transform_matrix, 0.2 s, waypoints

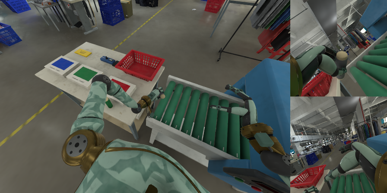R 415 -128 1138, 38 88 -29, 91 -30 29, 81, tips 13 -10 103, 18 89 104, 3 90 105. L 481 102 917, 66 -28 -70, -69 14 -71, 25, tips 12 -19 104, 18 -56 105, 3 -57 106. Camera 119 31 1437, 49 25 -84, 45 -89 0
right matrix: -0.167 0.909 0.381 0.415 0.379 -0.298 0.876 -0.128 0.910 0.291 -0.294 1.138; gripper: 0.081; thumb: 0.013 -0.010 0.103; index: 0.018 0.089 0.104; middle: 0.003 0.090 0.105
left matrix: -0.294 -0.691 0.660 0.481 -0.950 0.138 -0.279 0.102 0.102 -0.709 -0.697 0.917; gripper: 0.025; thumb: 0.012 -0.019 0.104; index: 0.018 -0.056 0.105; middle: 0.003 -0.057 0.106

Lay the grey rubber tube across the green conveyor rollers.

right matrix: -0.169 0.909 0.381 0.415 0.379 -0.297 0.876 -0.128 0.910 0.292 -0.294 1.138
left matrix: -0.386 -0.641 0.663 0.484 -0.922 0.294 -0.252 0.080 -0.033 -0.709 -0.705 0.914; gripper: 0.010; thumb: 0.013 -0.034 0.100; index: 0.018 -0.047 0.103; middle: 0.003 -0.051 0.104
